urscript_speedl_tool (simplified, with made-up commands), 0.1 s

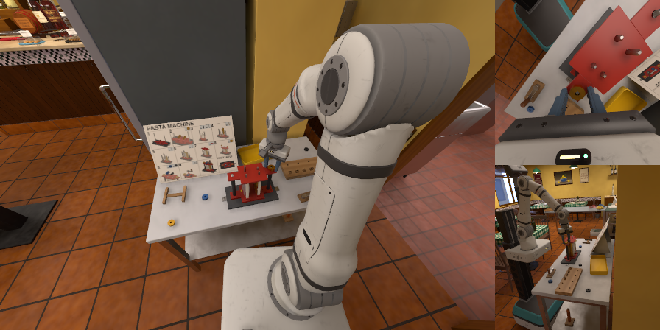R 102 532 464, 0 100 0, -87 0 50, 38. Base. Camera 721, 0 75 66, 100 0 0

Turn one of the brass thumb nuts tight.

speedl(in_tool([-0.001, 0.000, -0.003, 0.00, -0.01, -1.98]), a=5)
rq_move(167)
set_base([0.000, 0.000, 0.00])
